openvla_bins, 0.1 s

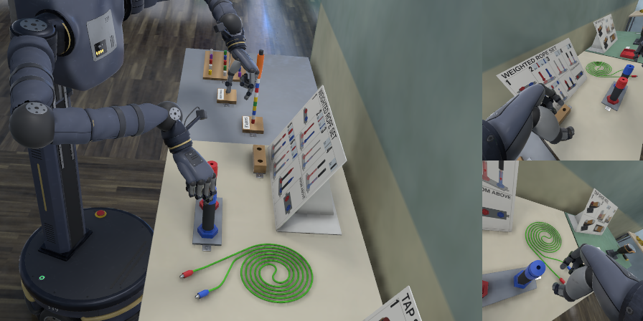R -105 90 1323, -9 81 58, 76 43 -48, 19, tips 15 23 124, 15 70 125, 7 44 74, -10 40 66, -21 39 60. L -10 -215 1642, -31 94 17, -86 -35 37, 32, tips 14 -14 124, 15 -79 126, 6 -43 74, -10 -40 66, -22 -39 60. Base. Camera 1024, 9 -81 -58

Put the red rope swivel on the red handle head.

125 145 124 128 134 133 51 128 128 128 128 128 128 128 128 128 128 128 128 128 128 128 128 128 128 128 128 128 84 128 128 128 128 128 128 128 128 128 128 128 128 128 128 128 128 128 128
